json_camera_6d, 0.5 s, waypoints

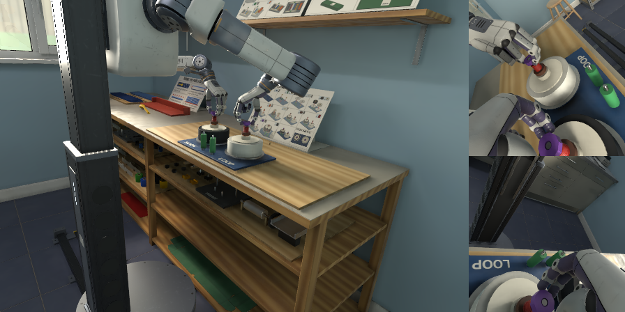R 49 -134 1140, -5 94 34, -100 -4 -4, 28, tips 15 26 125, 24 69 125, 6 68 126, -10 40 65, -21 39 59. L -88 -193 1291, -6 94 34, -72 -28 64, 35, tips 15 -22 124, 23 -72 125, 7 -72 125, -10 -41 61, -22 -40 55. Base. Camera 1208, 5 -94 -33
{"right": {"position": [0.049, -0.134, 1.140], "rotation": [0.022, 0.337, -0.941, -0.999, -0.038, -0.037], "gripper": 0.028, "thumb": [0.015, 0.026, 0.125], "index": [0.024, 0.069, 0.125], "middle": [0.006, 0.068, 0.126], "ring": [-0.010, 0.040, 0.065], "little": [-0.021, 0.039, 0.059]}, "left": {"position": [-0.088, -0.193, 1.291], "rotation": [-0.692, 0.201, -0.693, -0.719, -0.276, 0.638], "gripper": 0.035, "thumb": [0.015, -0.022, 0.124], "index": [0.023, -0.072, 0.125], "middle": [0.007, -0.072, 0.125], "ring": [-0.010, -0.041, 0.061], "little": [-0.022, -0.040, 0.055]}, "base": [0.000, 0.000, 0.000]}

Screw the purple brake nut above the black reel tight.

{"right": {"position": [0.051, -0.134, 1.139], "rotation": [-0.047, 0.327, -0.944, -0.998, -0.062, 0.028], "gripper": 0.008, "thumb": [0.017, 0.046, 0.118], "index": [0.023, 0.059, 0.123], "middle": [0.006, 0.059, 0.122], "ring": [-0.010, 0.040, 0.061], "little": [-0.020, 0.040, 0.055]}, "left": {"position": [-0.088, -0.194, 1.289], "rotation": [0.378, 0.331, -0.864, -0.924, 0.077, -0.375], "gripper": 0.025, "thumb": [0.015, -0.028, 0.124], "index": [0.024, -0.066, 0.125], "middle": [0.006, -0.070, 0.125], "ring": [-0.010, -0.040, 0.066], "little": [-0.021, -0.039, 0.060]}, "base": [0.000, 0.000, 0.000]}
